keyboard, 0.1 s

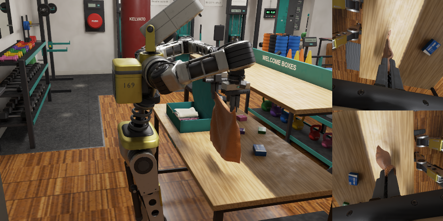R 297 429 1263, 0 100 2, -95 1 -31, 3. L 246 434 1471, 3 99 -11, 97 0 24, 3. Base. Camera 750, 1 33 94, 100 -2 0

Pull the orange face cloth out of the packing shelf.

R> f1 x3 L> r1
